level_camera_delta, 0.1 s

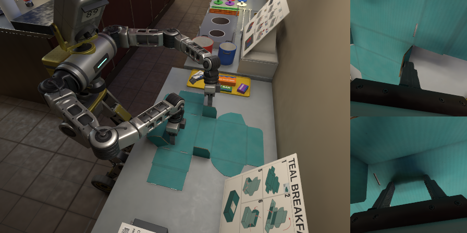R -1 738 546, 0 100 0, 26 0 97, 70. L 168 689 688, 5 94 -33, 24 31 92, 0. Base. Camera 753, 0 74 67, 100 0 0

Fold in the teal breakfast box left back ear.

R500519499500499501501 L493506470501500500501 B500500500
